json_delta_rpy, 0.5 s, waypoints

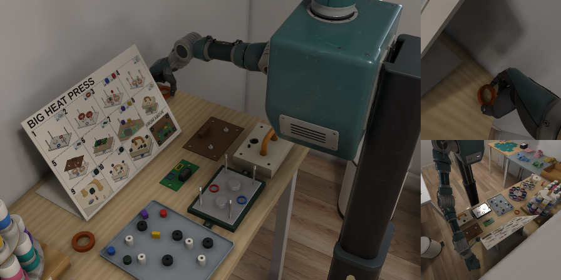R 652 -377 38, 1 -10 -100, 100 1 1, 32, tips 15 14 124, 16 78 125, 6 44 67, -10 40 59, -21 39 54. Base. Camera -125 749 1024, 35 -66 -66, -88 -47 -1

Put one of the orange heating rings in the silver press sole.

{"arm": {"position": {"x": -2.2, "y": 1.1, "z": 121.5}, "grip": 0.18, "thumb": {"thumb_x": 1.7, "thumb_y": 19.4, "thumb_z": -3.0}, "index": {"index_x": 1.5, "index_y": -17.0, "index_z": -3.1}, "middle": {"middle_x": 0.0, "middle_y": 1.0, "middle_z": -4.5}, "ring": {"ring_x": -0.9, "ring_y": 1.7, "ring_z": -2.7}, "little": {"little_x": 0.0, "little_y": 1.0, "little_z": -2.0}}, "base": {"forward": -0.1, "left": 0.0, "turn_left": 0.0}}
